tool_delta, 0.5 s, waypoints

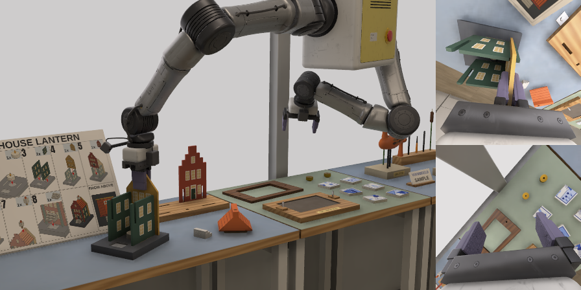R 282 368 2198, -7 88 47, 100 8 -1, 94. L -203 429 1641, 0 100 0, 48 0 88, 5. Base. Camera 582, 0 19 98, 100 0 0

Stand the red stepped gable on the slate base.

R500500500 L500500500500500500518 B500500500
